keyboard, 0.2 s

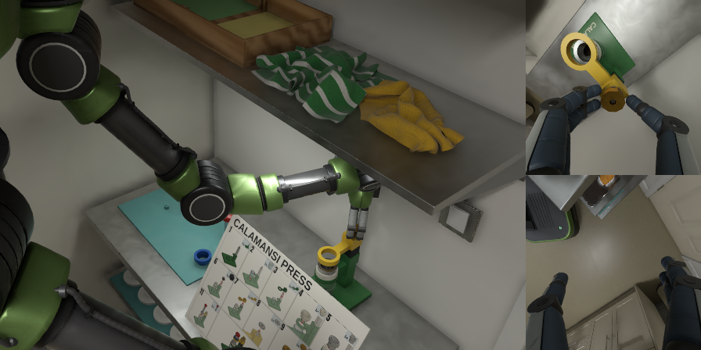R 244 974 394, 0 100 0, 100 0 7, 126, tips 0 -75 146, 12 74 147, -12 74 147. L 255 874 982, 0 100 -1, 12 1 99, 34, tips 0 27 145, 12 -25 146, -12 -25 147. Base. Camera 1088, 2 59 80, 100 -4 0

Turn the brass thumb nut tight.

L> q21 index 0 2 0 middle 0 1 0
